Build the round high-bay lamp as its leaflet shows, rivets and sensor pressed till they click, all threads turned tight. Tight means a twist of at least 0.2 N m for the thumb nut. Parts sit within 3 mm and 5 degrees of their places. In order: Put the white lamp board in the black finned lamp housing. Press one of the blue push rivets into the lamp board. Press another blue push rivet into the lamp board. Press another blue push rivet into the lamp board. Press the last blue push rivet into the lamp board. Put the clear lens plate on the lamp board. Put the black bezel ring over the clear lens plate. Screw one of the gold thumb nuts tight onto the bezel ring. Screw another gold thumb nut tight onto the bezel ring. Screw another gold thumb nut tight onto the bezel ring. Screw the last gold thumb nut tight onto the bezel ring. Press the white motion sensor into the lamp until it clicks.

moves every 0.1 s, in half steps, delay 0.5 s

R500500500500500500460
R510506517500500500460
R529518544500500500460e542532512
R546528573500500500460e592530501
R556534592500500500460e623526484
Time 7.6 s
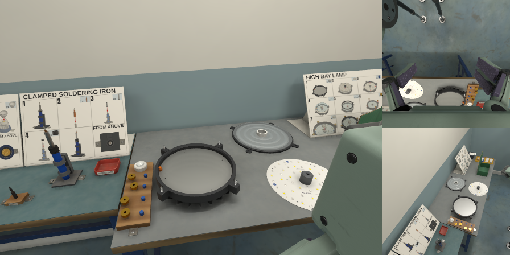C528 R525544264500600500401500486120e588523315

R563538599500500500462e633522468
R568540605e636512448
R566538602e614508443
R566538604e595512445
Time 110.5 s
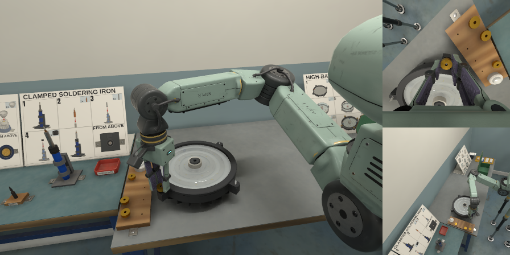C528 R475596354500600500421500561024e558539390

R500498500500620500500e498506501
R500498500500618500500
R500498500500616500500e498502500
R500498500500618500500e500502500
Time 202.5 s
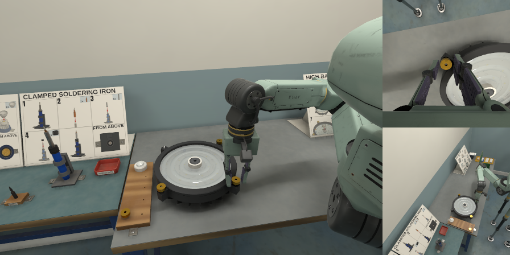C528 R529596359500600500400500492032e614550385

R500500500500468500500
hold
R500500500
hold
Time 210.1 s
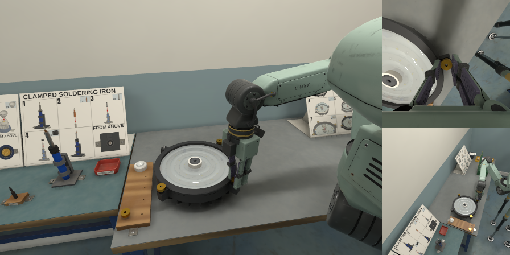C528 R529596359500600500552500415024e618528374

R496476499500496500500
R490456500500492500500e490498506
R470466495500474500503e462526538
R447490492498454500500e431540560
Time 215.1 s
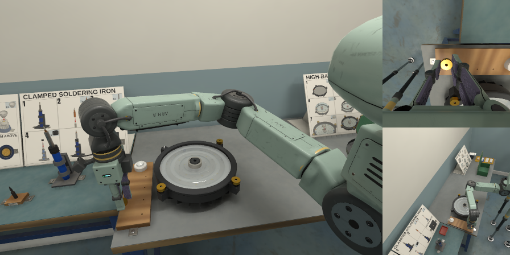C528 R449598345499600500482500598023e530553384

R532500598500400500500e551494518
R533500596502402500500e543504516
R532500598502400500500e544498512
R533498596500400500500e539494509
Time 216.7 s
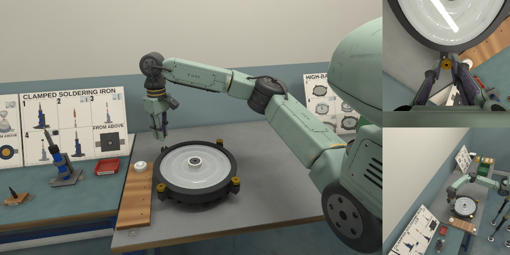C528 R470585408500600500444500417023e556547393

hold
R500516500
R500532500
R500534500
R500526500
hold
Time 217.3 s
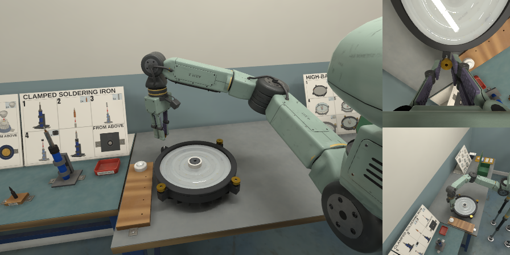C528 R471585408500600500444500417023e557547393

hold
R500500500
hold
hold
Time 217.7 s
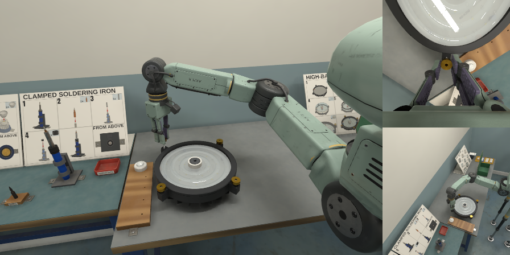C528 R471590408500600500444500417023e558549393

R500502500
R500504500
R500508500
R500510500
R500510500
R500510500
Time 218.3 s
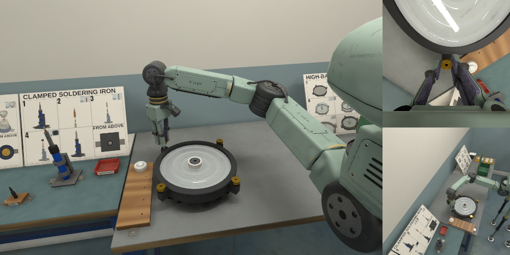C528 R471592408500600500444500417023e558550394

R500510498
hold
R500500500
hold
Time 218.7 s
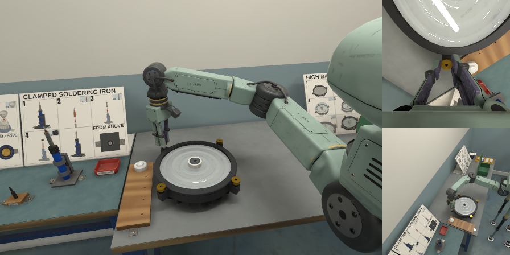C528 R471593408500600500444500417023e558551394

hold
hold
hold
hold
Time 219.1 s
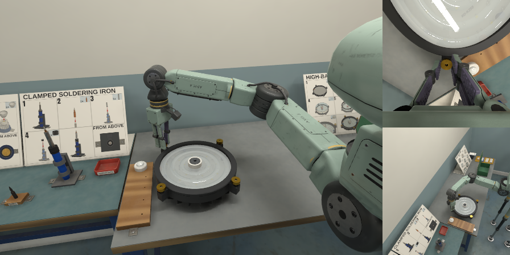C528 R471595408500600500444500417023e558552394

R500500500500548500500
R500500500500598500500
R500500500500616500500
R500500500500618500500
R500500500500616500500
R500500500500616500500
R500500500500618500500
R500500502500620500500
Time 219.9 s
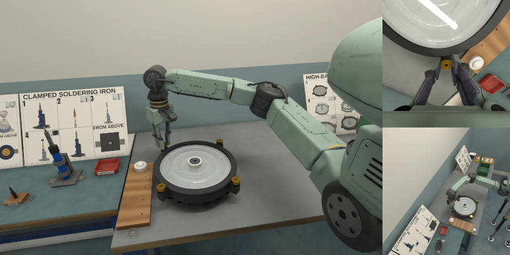C528 R471595408500600500426500433023e559551394

R500500502500620500500
R500500502500620500500
R500500502500618500500
R501498502500620500500
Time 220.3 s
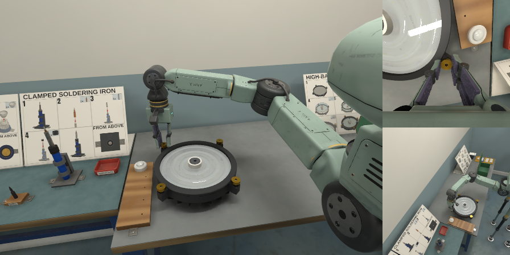C528 R471595408500600500403500525023e559548393

R501498502500616500500
R502498500500616500500
R502498500500618498500
R502498500500618498500
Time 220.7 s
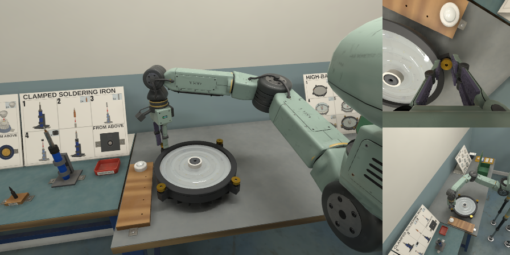C528 R471595408500600500449500586023e559545392

R502498500500616500500
R502498500500620500500e500500500
R502498500500620498500
R502498500500620500500e499492498
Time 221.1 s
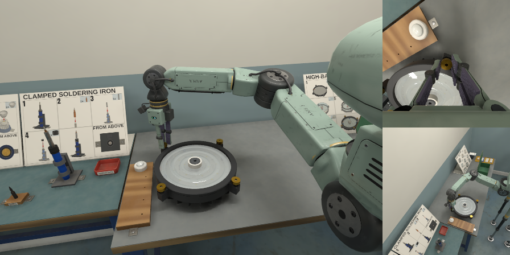C528 R470595408499600500545500589023e559541391

R502498500500618500500e501504502
R502498500500616498500
R502498500500618500500e499490496
R502498500500610500500
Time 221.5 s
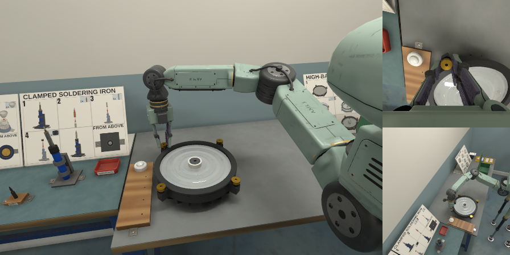C528 R470595408500600500598500522023e559538390

R502498500498568500500
R500498500500524500500
hold
hold
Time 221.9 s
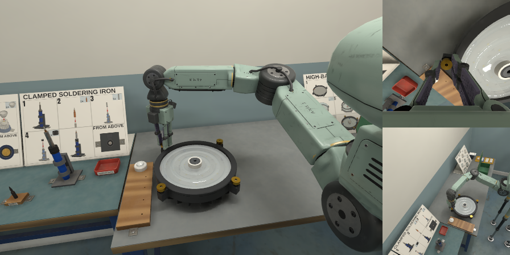C528 R471595408500600500584500446023e559537390

R500498500500500498510
R500498500500500498508
R500498500500500500500
hold
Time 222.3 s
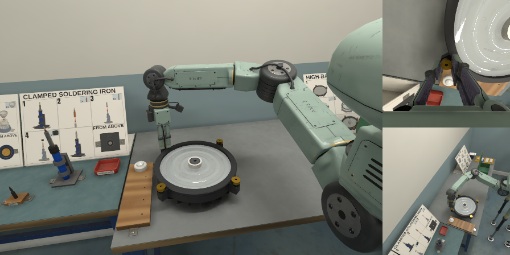C528 R471595408499600500536500407023e559535389

R500502498500498500500
R500502498500484500500
R500504500500466500500
R500502500500434500500
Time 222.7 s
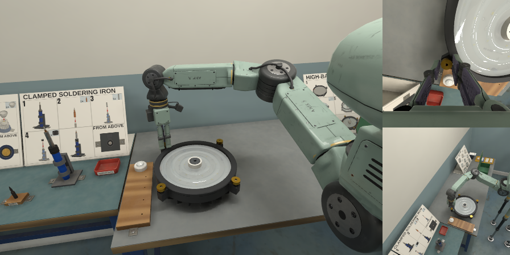C528 R471595408500600500536500407030e559535389

R498500500500406500500
R500500500500394500500
R500502500500390500500
R500500500500388500500
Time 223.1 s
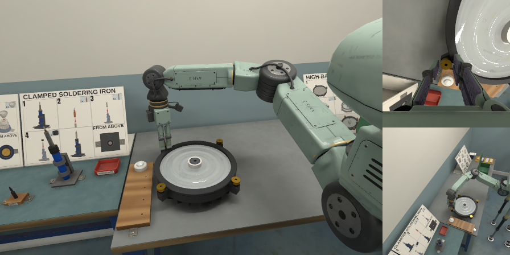C528 R471595408500600500544500410032e559536389

R500500500500390500500
R500500500500392500500
R500500500500390500500
R498500500500388500500
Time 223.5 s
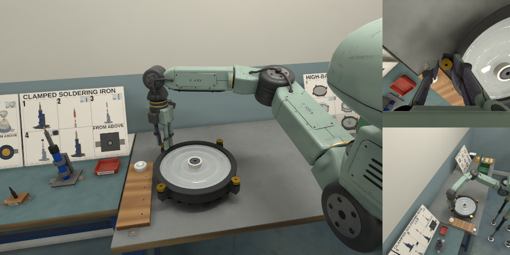C528 R471595408500600500591500459032e559539391

R500500500500390500500
R500500500500392500500
R500500500500392500500
R500500500500388500500
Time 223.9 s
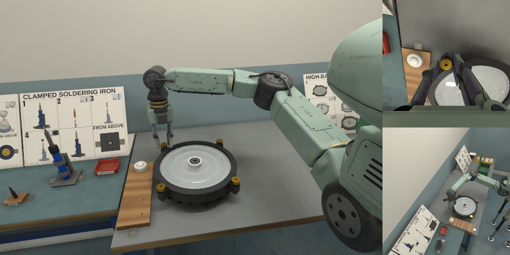C528 R471595408500600500592500540032e559543392

R500502500500390500500
R500502500500390500500
R500500500500392500500
R500500500500390500500
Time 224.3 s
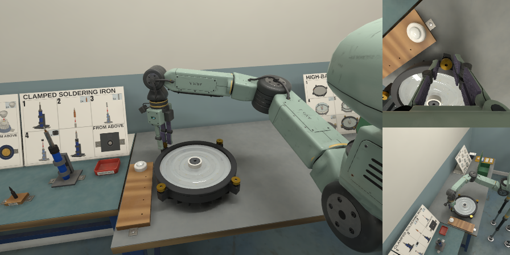C528 R470595408500600500533500595032e559546393

R500500500500390500500
R500500500500390500500
R500500500500392500500
R500500500500392500500
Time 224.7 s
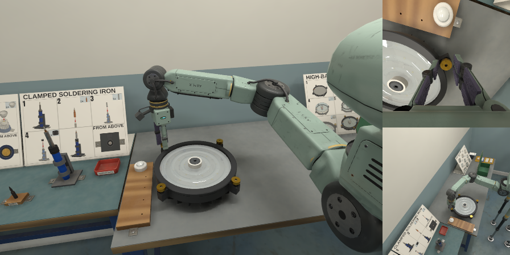C528 R470595408500600500453500588032e559549393

R500500500500392500500e502490499
R500500500500390500500
R500500500500398500487
R500500500500434500500
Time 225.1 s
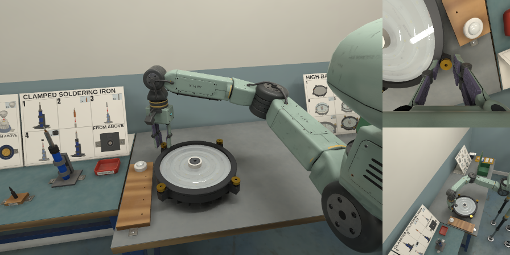C528 R470595408500600500406500534032e558551394

hold
hold
hold
hold
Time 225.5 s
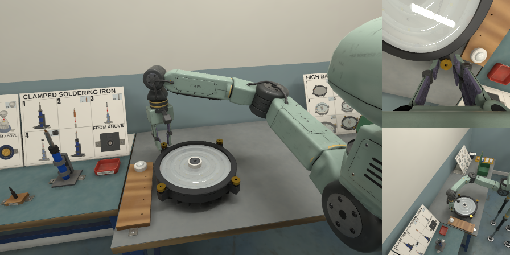C528 R471595408500600500416500446032e558551394

R500500498500508500493
R500500498500550500504
R500500498500594500500
R499500498500614500500
R498500500500618500500
